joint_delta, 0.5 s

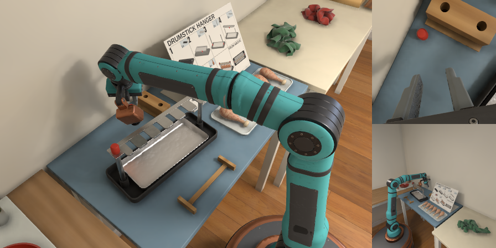R joints -16 8 90 -15 74 -119, 760 142 122, 22 -20 -95, -67 -75 0, 34. Camera 55 539 838, 49 -47 -73, -69 -72 0

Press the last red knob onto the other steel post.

R527493578452306349500
